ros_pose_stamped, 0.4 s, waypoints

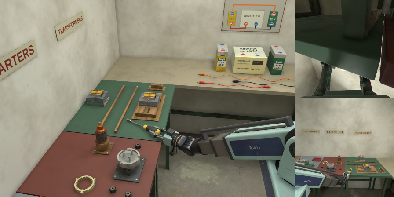R 605 -431 15, 89 -45 -4, 45 89 0, 33. Base. Camera 388 666 890, 19 -84 -51, -98 -20 -3
pose: {position: {x: 0.6055, y: -0.4312, z: 0.0149}, orientation: {x: 0.169, y: 0.702, z: -0.160, w: 0.673}}
gripper: {position: 0.0326}
base: {forward: 0.0000, left: 0.0000, turn_left: 0.000}

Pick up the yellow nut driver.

pose: {position: {x: 0.6055, y: -0.4304, z: 0.0457}, orientation: {x: 0.170, y: 0.702, z: -0.160, w: 0.673}}
gripper: {position: 0.0002}
base: {forward: 0.0001, left: 0.0000, turn_left: 0.000}
